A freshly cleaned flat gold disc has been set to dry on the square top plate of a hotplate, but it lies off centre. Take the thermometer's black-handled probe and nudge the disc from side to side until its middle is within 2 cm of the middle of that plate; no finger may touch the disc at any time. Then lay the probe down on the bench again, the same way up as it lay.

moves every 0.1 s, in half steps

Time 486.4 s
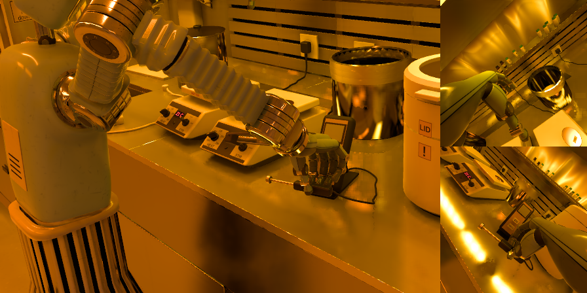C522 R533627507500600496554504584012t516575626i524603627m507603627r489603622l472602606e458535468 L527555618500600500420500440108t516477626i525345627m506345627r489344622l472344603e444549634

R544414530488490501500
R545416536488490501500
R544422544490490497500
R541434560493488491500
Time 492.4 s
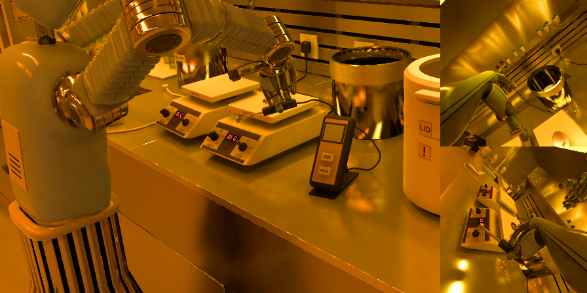C522 R521608564519598501493500600012t516574626i525603627m506603627r489602621l472602606e472537475 L527555619500600500420500440108t516477626i525345627m506345627r489344622l472344603e444549634

R476580450496500518500
R484592458497500514500
R487592465499500512500
R488584471499500510500
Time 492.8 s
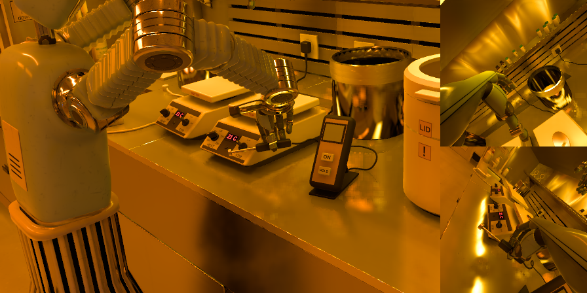C522 R516627555508600501492500600012t516574626i525603627m506603627r489602621l472602606e475544471 L527555619500600500420500440108t516477626i525345627m506345627r489344622l472344603e444549634

R492568479
R495554490498500502500
R498542496
R500534500500500500500
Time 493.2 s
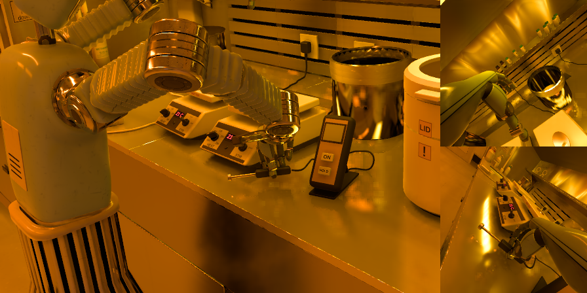C522 R515641552505600500492500600012t516574626i525603627m506603627r489602621l472602606e479552470 L527555619500600500420500440108t516477626i525345627m506345627r489344622l472344603e444549634

R498524500
R498514500
hold
R500500500
